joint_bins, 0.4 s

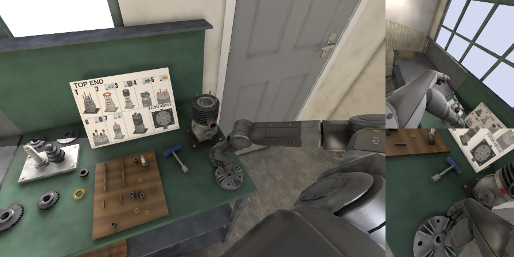R joints 21 75 -52 109 55 -50 28, 336 -375 830, -30 -5 -95, 94 17 -30, 47, tips 15 16 124, 21 78 126, 4 78 126, -12 78 121, -28 81 109. L joints 75 118 -16 132 103 -64 107, 280 351 1432, 71 -55 -43, -63 -78 -3, 96, tips 15 12 123, 21 -106 124, 4 -106 125, -13 -107 122, -28 -104 102. Torso joints 378. Base. Head -34 45. Camera 57 -45 1472, 58 -39 -71, -55 -83 0

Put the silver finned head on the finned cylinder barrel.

127 126 128 127 124 128 131 124 128 128 128 128 128 128 128 128 128 128 128 128 128 128 128 128 128 128 128 128 128 128 255 128 128 128 128 128 128 128 128 128 128 128 128 128 128 128 128 128 128 128 128 128
